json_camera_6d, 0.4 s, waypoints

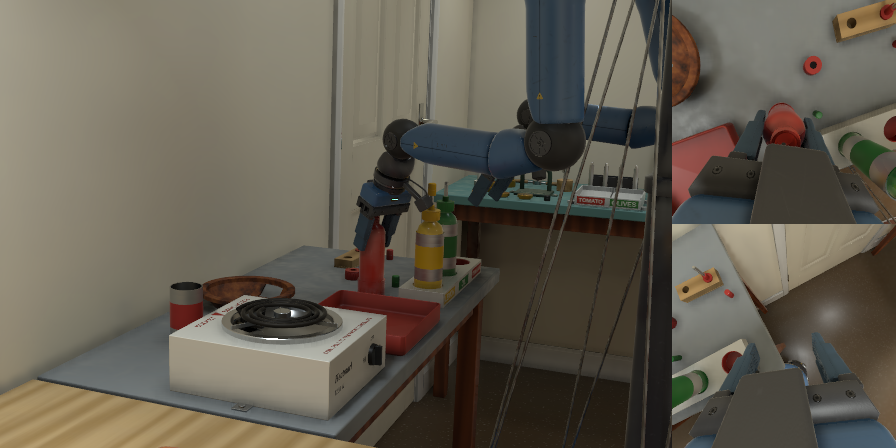R 338 -62 2122, -39 77 51, 65 -16 74, 76. L 72 33 1850, -24 86 46, 79 -11 61, 51. Base. Camera 521, 2 -98 -21
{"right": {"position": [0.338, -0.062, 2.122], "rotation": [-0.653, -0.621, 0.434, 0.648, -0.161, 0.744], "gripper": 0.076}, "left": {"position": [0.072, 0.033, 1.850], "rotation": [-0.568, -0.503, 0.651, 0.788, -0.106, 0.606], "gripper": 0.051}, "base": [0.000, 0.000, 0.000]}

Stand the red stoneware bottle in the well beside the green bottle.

{"right": {"position": [0.338, -0.063, 2.122], "rotation": [-0.653, -0.621, 0.434, 0.648, -0.161, 0.744], "gripper": 0.076}, "left": {"position": [0.073, -0.012, 1.840], "rotation": [-0.569, -0.503, 0.651, 0.788, -0.107, 0.606], "gripper": 0.043}, "base": [0.000, 0.000, 0.000]}
